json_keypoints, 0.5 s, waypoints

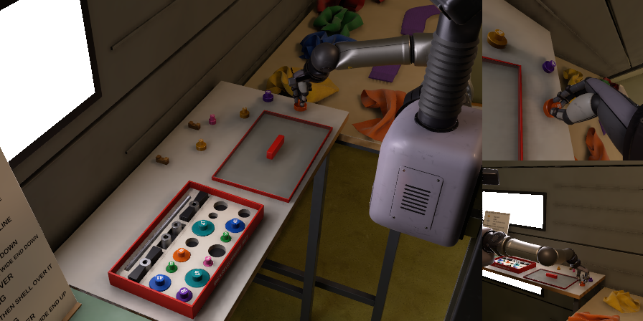R 448 -444 29, 0 0 -100, 71 -70 0, 8, tips 13 27 104, 20 48 106, 5 49 105, -8 34 53. Base. Camera -40 882 914, 35 -71 -61, -89 -45 0
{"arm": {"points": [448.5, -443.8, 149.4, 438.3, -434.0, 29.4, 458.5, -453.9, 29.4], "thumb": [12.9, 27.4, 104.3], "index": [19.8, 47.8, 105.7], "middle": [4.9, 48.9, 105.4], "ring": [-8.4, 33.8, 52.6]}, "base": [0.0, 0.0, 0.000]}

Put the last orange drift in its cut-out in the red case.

{"arm": {"points": [440.3, -366.7, 198.7, 433.1, -359.7, 78.7, 447.4, -373.8, 78.7], "thumb": [13.7, 33.7, 102.3], "index": [18.9, 43.4, 104.5], "middle": [4.7, 46.1, 104.0], "ring": [-8.4, 33.8, 49.4]}, "base": [0.1, 0.2, 0.000]}
